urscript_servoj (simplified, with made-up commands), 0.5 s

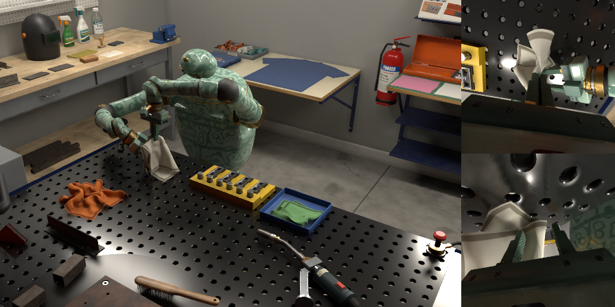R joints 90 37 -71 103 -85 92 -90, 445 -38 47, -44 63 -64, -82 -57 0, 50. L joints 146 12 -106 92 155 -99 103, 493 7 170, 7 0 -100, -1 -100 0, 2. Torso joints 172. Base. Camera 1786 1235 1026, -74 -49 -47, -56 83 1
right: servoj([1.5752, 0.6472, -1.2413, 1.8036, -1.4759, 1.5997, -1.5643])
right: rq_move(138)
left: servoj([2.5564, 0.2013, -1.8456, 1.6027, 2.7058, -1.7287, 1.7997])
left: rq_move(250)
set_torso([0.172])
set_base([0.000, 0.000, 0.0000])

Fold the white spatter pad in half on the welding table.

right: servoj([1.5674, 0.6442, -1.2436, 1.8077, -1.4799, 1.5904, -1.5589])
right: rq_move(157)
left: rq_move(255)
set_base([0.000, 0.000, 0.0003])
